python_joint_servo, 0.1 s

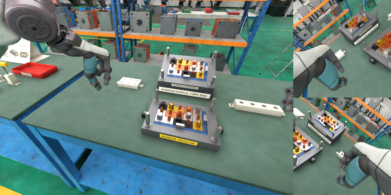R joints 145 77 -92 130 80 -72 44, 621 -291 180, 0 1 -100, 98 21 0, 23, tips 21 36 154, 34 80 155, 9 80 155. L joints 149 78 -97 132 78 -73 47, 613 299 171, 0 0 -100, -99 16 0, 6, tips 21 -39 153, 23 -78 155, 9 -54 92. Torso joints 283. Base. Camera 260 24 425, 76 23 -61, 29 -96 0
right.servo_j([2.538, 1.347, -1.605, 2.274, 1.392, -1.258, 0.768])
right.gripper.move(0.023)
right.move_thumb(0.021, 0.036, 0.154)
right.move_index(0.034, 0.080, 0.155)
right.move_middle(0.009, 0.080, 0.155)
left.servo_j([2.606, 1.366, -1.691, 2.303, 1.356, -1.267, 0.826])
left.gripper.move(0.006)
left.move_thumb(0.021, -0.039, 0.153)
left.move_index(0.023, -0.078, 0.155)
left.move_middle(0.009, -0.054, 0.092)
torso.move(0.283)
base.move(0.000, 0.000, 0.000)

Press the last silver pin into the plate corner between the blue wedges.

right.servo_j([2.526, 1.355, -1.610, 2.273, 1.365, -1.267, 0.780])
right.move_thumb(0.021, 0.035, 0.154)
left.move_thumb(0.021, -0.038, 0.153)
left.move_index(0.023, -0.077, 0.155)
left.move_middle(0.008, -0.054, 0.093)
